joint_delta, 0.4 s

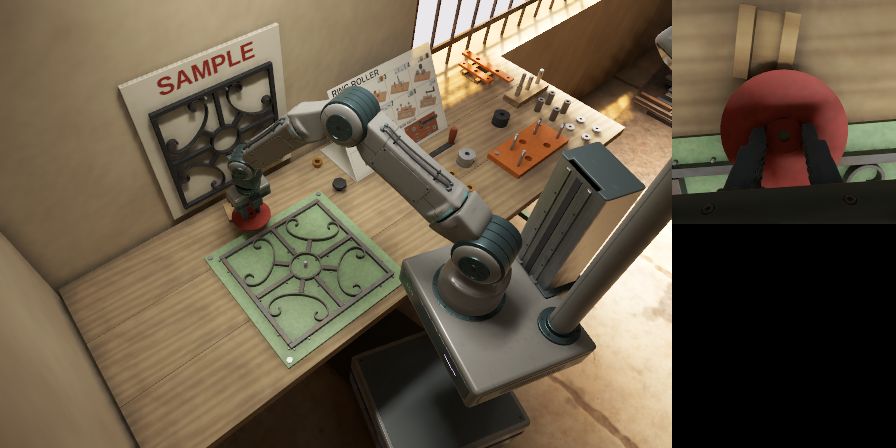R joints 56 56 11 81 -19 38 36, 466 -481 69, 4 -12 -99, -95 -32 0, 31. Torso joints 581. Base. Camera 545 420 1134, -22 -57 -79, -94 35 0

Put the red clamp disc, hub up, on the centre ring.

R451378459772491350574471 B500500500
